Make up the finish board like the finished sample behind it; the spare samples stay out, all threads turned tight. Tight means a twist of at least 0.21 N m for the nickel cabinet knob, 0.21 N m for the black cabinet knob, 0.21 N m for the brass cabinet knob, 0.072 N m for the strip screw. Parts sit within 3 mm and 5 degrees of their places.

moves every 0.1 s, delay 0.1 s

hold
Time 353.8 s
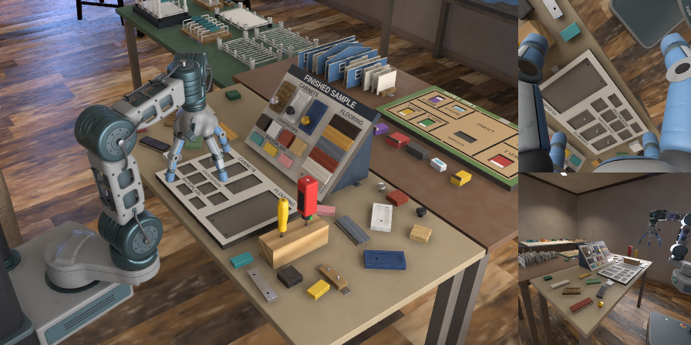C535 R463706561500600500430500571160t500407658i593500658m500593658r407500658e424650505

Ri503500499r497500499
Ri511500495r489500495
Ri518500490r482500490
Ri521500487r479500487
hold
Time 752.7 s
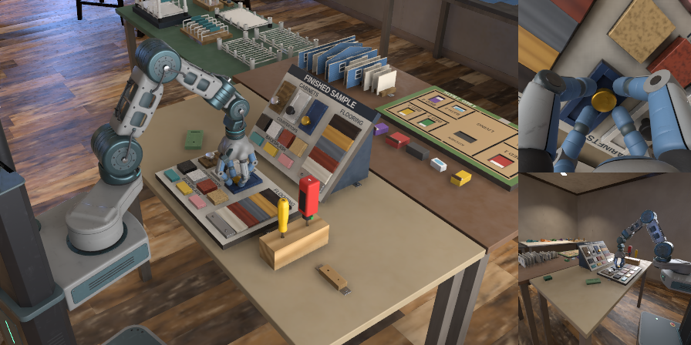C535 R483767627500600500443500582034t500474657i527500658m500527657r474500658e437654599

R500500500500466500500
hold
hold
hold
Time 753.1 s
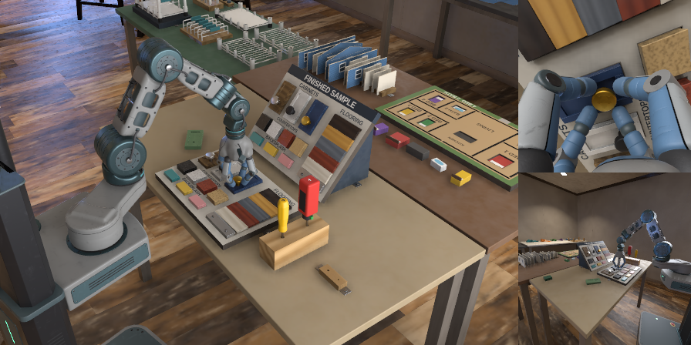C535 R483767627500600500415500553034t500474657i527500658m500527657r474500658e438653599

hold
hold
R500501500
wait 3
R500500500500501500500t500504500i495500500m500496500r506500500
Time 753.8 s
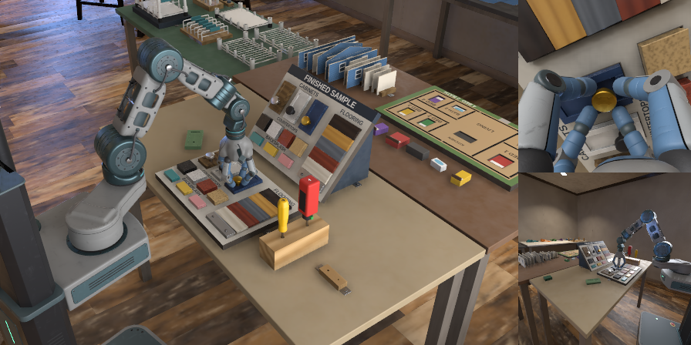C535 R483768627500600500415500553034t500474657i527500658m500527657r474500658e439653599

R500500500500506500500
R500500500500526500500t500504500i495500500m500496500r506500500
R500500500500546500500t500499500i495500500m500496500r501500499
R499500500500555500500i500500499m500496500
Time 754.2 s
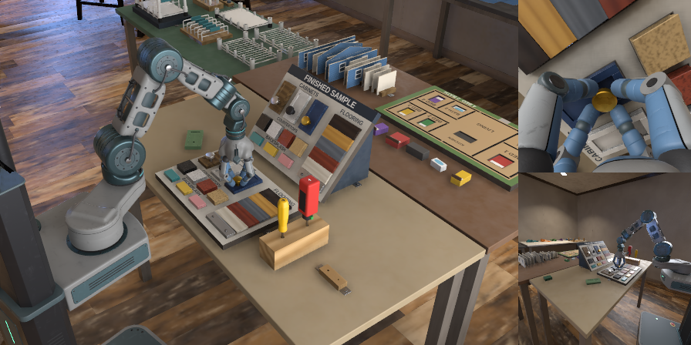C535 R484767627500600500432500573028t500476657i524500658m500523657r477500659e438654599

R499500500500557500500t500501500i498500499m500500499r503500499
R500500499500558500500t500508497i490500495m500492496r513500495
R500500499500558500500t500514494i480500490m500482490r522500489e494505503
R500500500500558501500t500517492i474500486m500475487r529500485
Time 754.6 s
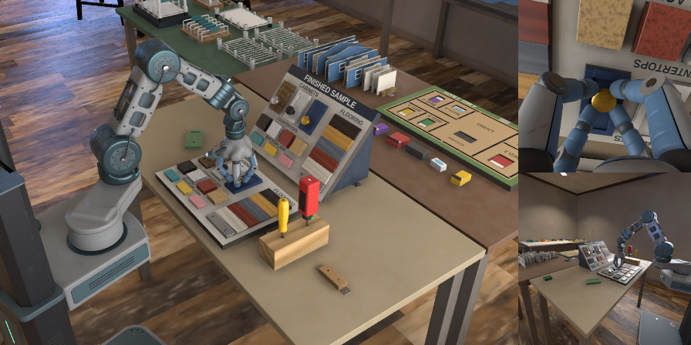C535 R483767627500600501509499600025t500477657i522500657m500522657r478500658e437654600

R499500500500558500500m500476487r528500485
R499500500500557500500
R499500500500557500500
R499500500500558501500
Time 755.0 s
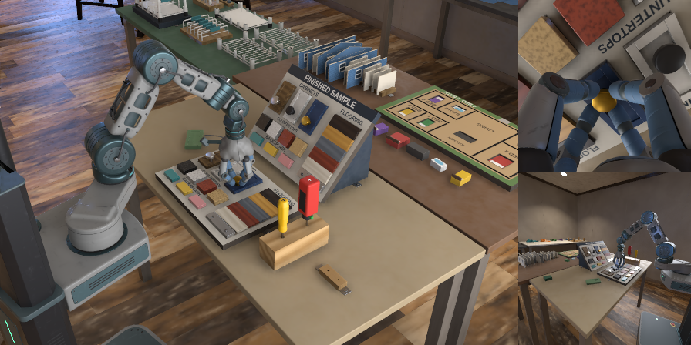C535 R484768627501600500581499559023t500478656i521500657m500521656r479500658e435656601

R499500500500558501500
R499500500500557500500
R499500500500557500500
R499500500501558500500
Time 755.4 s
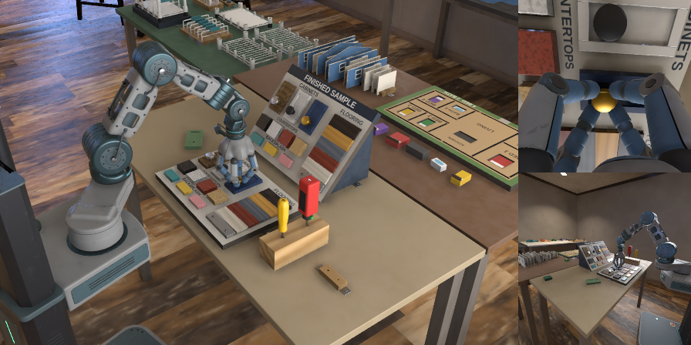C535 R484768627500600500598500478023t500478656i521500657m500521656r479500658e434657601

R499500500501558500500
R499500500500557500500
R499500500500557500500e495504501
R499499500500558500500
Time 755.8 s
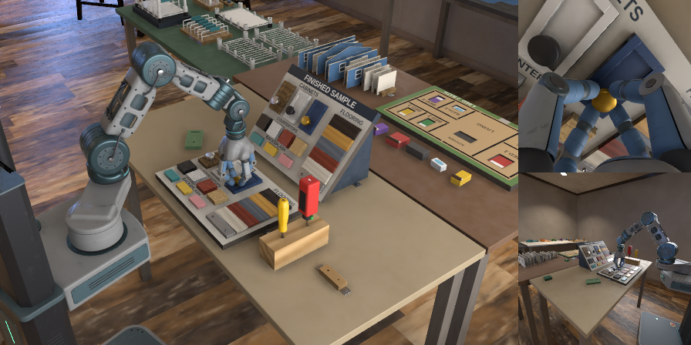C535 R484768627500600500548500412023t500478656i521500657m500521656r479500658e434657601

R499499500500558500500i475501487r527501485
R499500501500558500500i475501486r527501484
R499500501500558500500i475501486r527501484
R499499500500557500500i475501486m500477488r527501484
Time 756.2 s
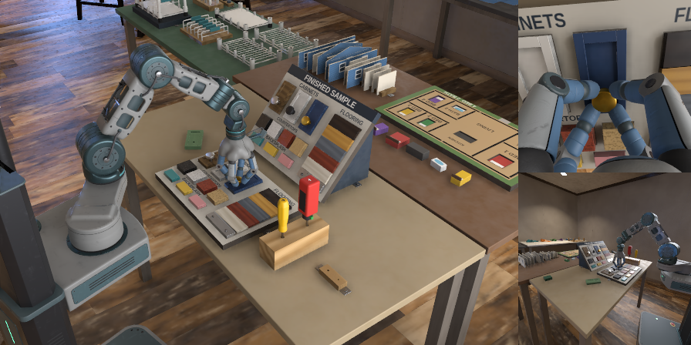C535 R484768627500600500465500406023t500478656i521500657m500521656r479500658e432659601

R499499500500553500500i475502486r527502484
R499499500500534499500i475502486r527502484
R499499500500513500500i475502486r528502484
Ri475502486m500478488r528502484
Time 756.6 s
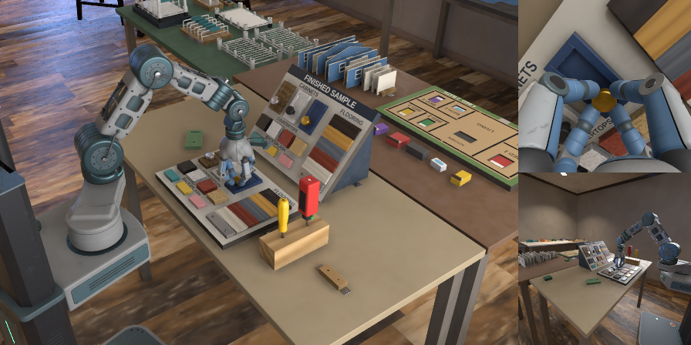C535 R483768627500600500417500444023t500478657i521500657m500520656r479500658e432659601

R500500501500500500500i475502486r528502484
Ri475502486r528502484
Rt500511495i481502490m500483491r521502489
R499499500500498500500t500504498i493501497m500494497r507501497
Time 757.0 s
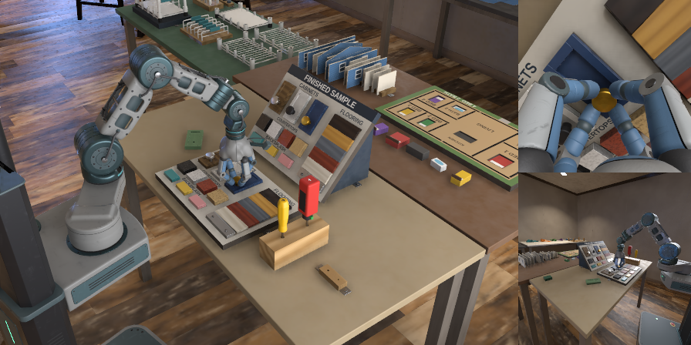C535 R483768627500600500417500444023t500478657i521500657m500520656r479500658e432659601

R499499500500493500500t500499500i501500500m500501500r499500500
R500500500500473500500t500497500i503500500m500503500r497500500
R500500500500452500500t500497500i503500500m500503500r497500500
R500500501500442500500e500501501
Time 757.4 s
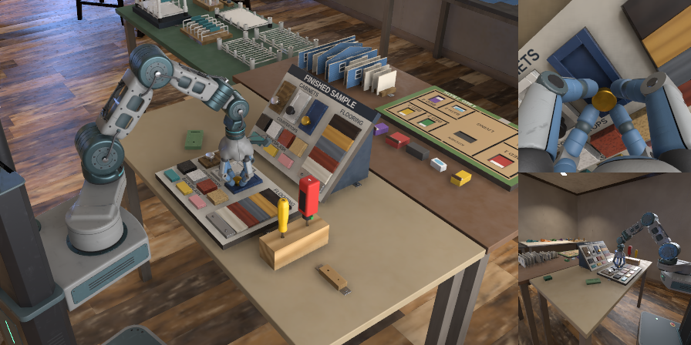C535 R483767627500600500435500424028t500475657i524500657m500523657r476500658e432659601

R500500500500441500500
R500500500501440500500i501500500m500501500r498500500
R501500500501440500500
R500500500500440500500
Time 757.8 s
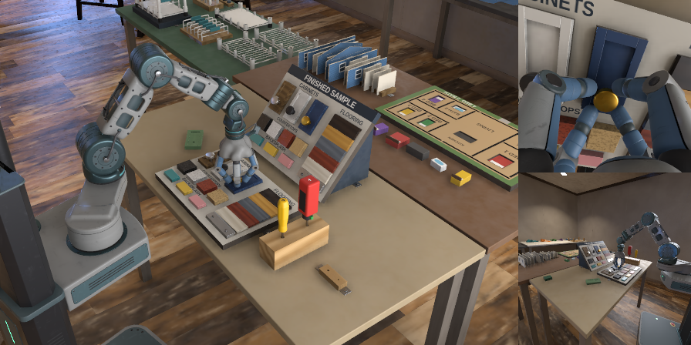C535 R483768627500600500517500402032t500474657i526500657m500525657r474500658e432658601

R499499500500444500500i501500500m500501500
R500500500500465500500
R501500499500487500500
Rm500501500
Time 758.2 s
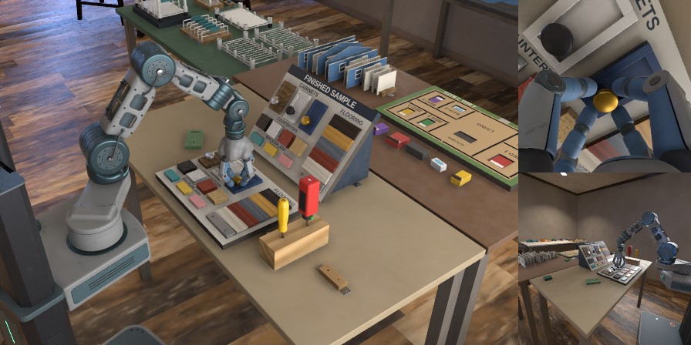C535 R483768627500600500573500432032t500474657i526500657m500526657r473500658e433657601

hold
Rt500504501i495500500m500497501r506500500
R500500500500502500500
R500501500500507500500t500504500i495500500m500496500r506500499
R500501500500527500500t500506500i500500499m500498500r506500500
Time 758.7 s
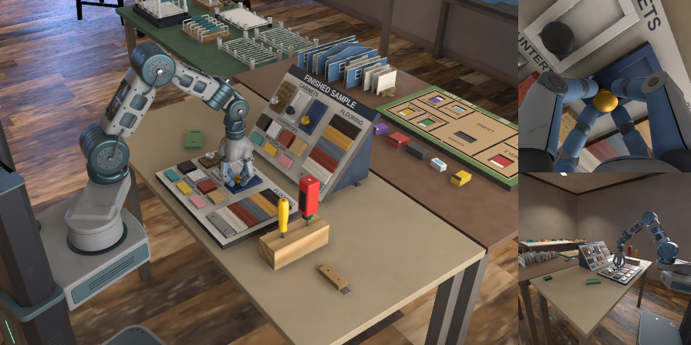C535 R483767627500600500573500431029t500477658i524500658m500524658r477500658e433657601

R500501500500548500500t500504498i494500497m500494497r506500497
R500500500500558500500t500510495i484500492m500484493r516500492
R501500500500560500500t500515492i474500487m500475487r524500486
R501500500500560500500t500516491i473500486m500474486r525500485
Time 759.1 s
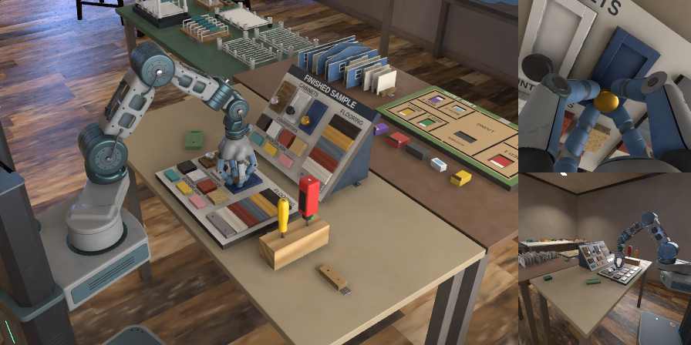C535 R483768627500600500522500403025t500479657i523500657m500523657r479500658e433658601

R500500499500560500500t500511495i481500491m500482491r518500491e496505501
R500500499500561500500t500512494i479500490m500480490r520500489
R500500499500557500500t500514493i477500488m500477488r522500488
R500501499500537500500t500515492i474500486m500475486r524500486
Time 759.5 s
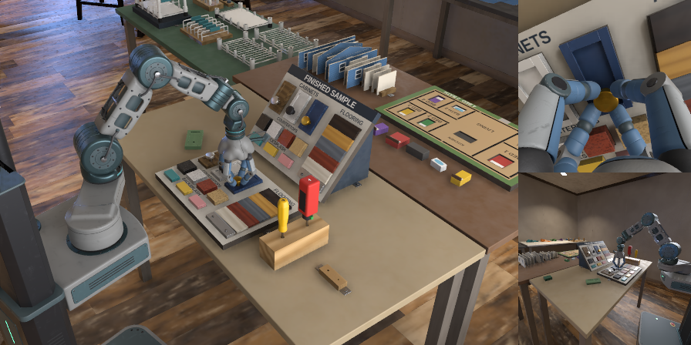C535 R483767627500600500439500420023t500480657i523500657m500522657r480500657e432659601

hold
hold
hold
Rt500508497i487500494m500487494r513500494
Rt500500501i501500500m500500501r501500500
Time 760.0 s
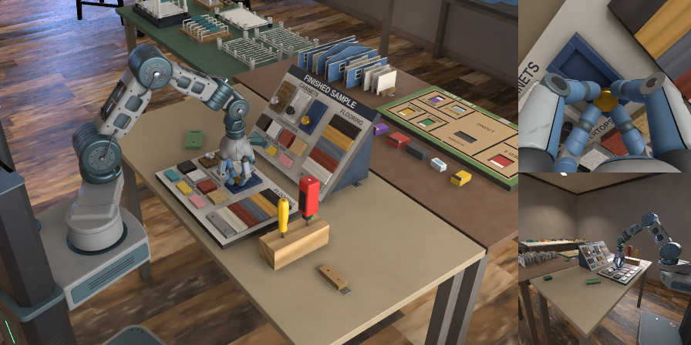C535 R484767627501600500418501443023t500480656i522500657m500522657r480500657e431659601

Rt500498500i502500500m500502500r498500500
R499502499t500496500i504500500m500504500r496500500
Rt500491499i509500500m500509499r489500499
Rt500490500i509500500m500509500r488500500
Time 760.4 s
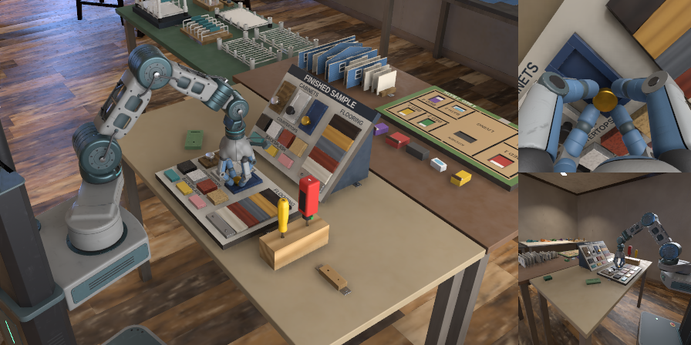C535 R483768627500600500417500444029t500476657i525500657m500525657r477500657e431659601

Ri505500500m500506500r492500500
hold
Rt500500501
hold
R500494500
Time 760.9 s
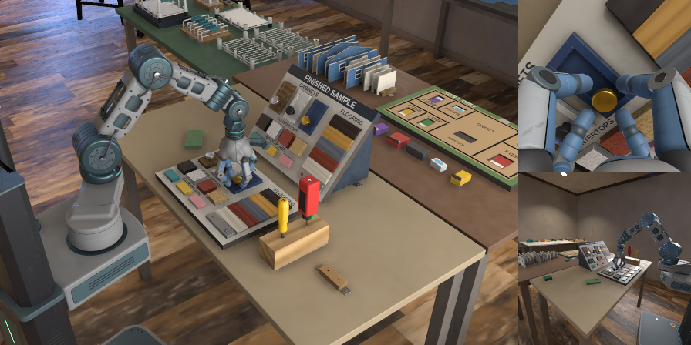C535 R483768627500600500417500444045t500467657i532500657m500532657r468500657e431659601

R500483500
R498467497
R493451493
R485443486
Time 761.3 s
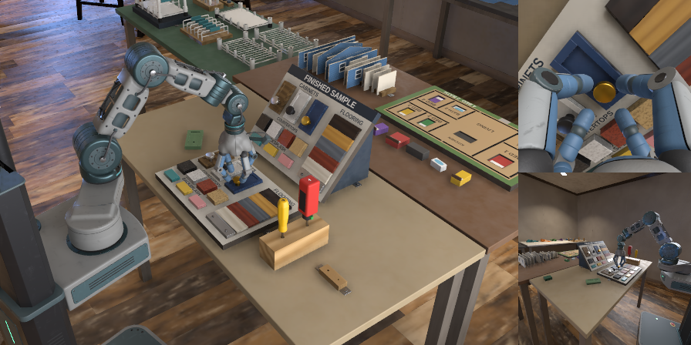C535 R483760627500600500417501444045t500468658i532500657m500532657r468500657e428656600

R477443478
R473450474
R475460475
R482474483
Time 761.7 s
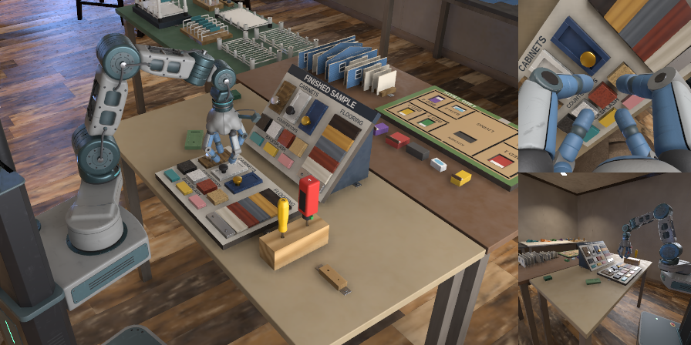C535 R475737618501600501417502444045t500468658i532500657m500532657r468500657e412647591

R491488492
hold
hold
hold
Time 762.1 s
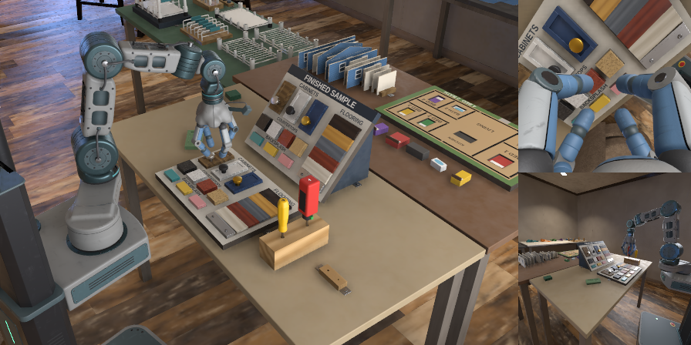C535 R470730614501600501417501444045t500468658i532500657m500532657r468500657e405645588

R514508499t500513499i489500500m500489500r512500500
R528516497
R542523495t500513500i488500500m500488500r512500500
R549527495t500505500r505500500
